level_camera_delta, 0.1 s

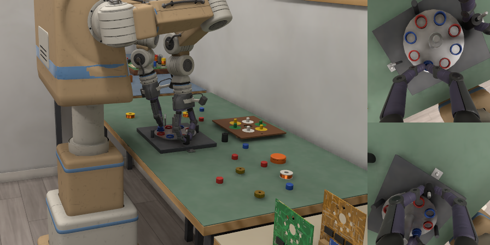R 24 507 1480, 11 99 -8, -60 1 -80, 15, tips 0 -15 146, 0 16 146. L -66 493 1580, 26 96 -1, -3 -1 -100, 0, tips 0 2 142, 0 -14 147. Base. Camera 543, 1 30 96, 100 -3 0

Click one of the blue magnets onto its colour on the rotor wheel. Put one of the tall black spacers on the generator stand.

R500501500500500500485t500513495i500481492 L499508502501500501501t500502504i500502500
